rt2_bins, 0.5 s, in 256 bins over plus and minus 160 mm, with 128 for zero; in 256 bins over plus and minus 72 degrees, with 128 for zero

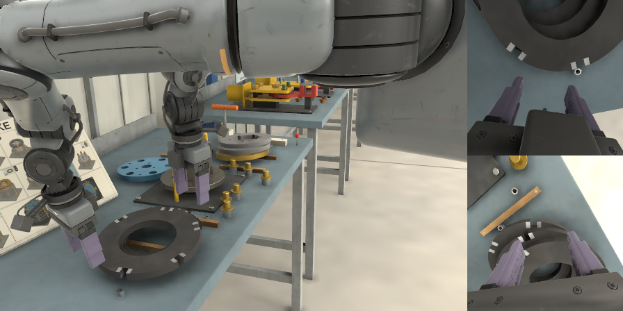R 547 -61 121, 6 -8 -99, -99 12 -7, 64. L 582 200 84, 4 -21 -98, -99 13 -6, 64. Base. Camera -125 611 523, 60 -74 -32, -78 -62 -3

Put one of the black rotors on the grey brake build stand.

0 130 128 95 129 129 128 81 129 120 97 128 128 128 81 128 128 128
